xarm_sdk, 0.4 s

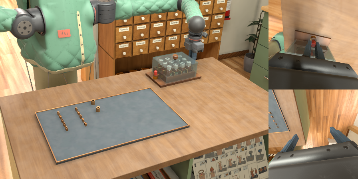R 598 -618 284, 0 0 -100, 0 -100 0, 110. L 569 504 70, 0 0 -100, 99 -11 0, 14. Base. Camera 1794 -727 861, -71 50 -50, 56 83 4
right.set_servo_cartesian([597.8, -618.4, 283.9, -180.0, 0.1, 0.0])
right.set_gripper_position(850)
left.set_servo_cartesian([568.6, 503.6, 69.7, 179.9, 0.0, 83.7])
left.set_gripper_position(111)
base.move(0.0, 0.0, 0.0)

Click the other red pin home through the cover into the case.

right.set_servo_cartesian([597.6, -618.6, 283.9, -180.0, 0.2, 0.0])
left.set_servo_cartesian([569.3, 503.1, 60.6, 179.8, 0.0, 83.7])
left.set_gripper_position(3)
